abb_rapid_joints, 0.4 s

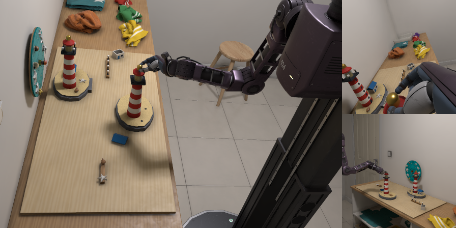R joints -1 13 1 105 -41 -65 130, 488 -352 276, 84 -15 -53, -18 -98 0, 13, tips 10 22 103, 13 57 105, 5 37 54, -8 34 49, -18 34 45. Torso joints 920. Base. Camera 669 784 1032, -22 -74 -64, -98 14 17
MoveAbsJ [-1.4,12.6,1.3,104.6,-41.0,-64.9,129.9], vmax, fine, tool0;
g_MoveTo 12.7;
Set_thumb [10.0,21.5,103.5];
Set_index [12.8,57.1,105.2];
Set_middle [5.1,36.7,54.3];
Set_ring [-8.3,33.5,49.4];
Set_little [-18.2,34.3,44.5];
Set_torso [919.6];
Set_base [0.0,0.0,0.0];

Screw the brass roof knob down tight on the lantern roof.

MoveAbsJ [-6.1,20.3,1.7,107.1,-28.9,-55.7,125.3], vmax, fine, tool0;
g_MoveTo 13.9;
Set_thumb [12.0,20.5,104.5];
Set_index [12.8,58.1,105.2];
Set_middle [5.1,36.7,59.3];
Set_ring [-8.3,32.5,51.4];
Set_little [-18.2,33.3,47.5];
Set_base [-0.1,-0.1,0.0];
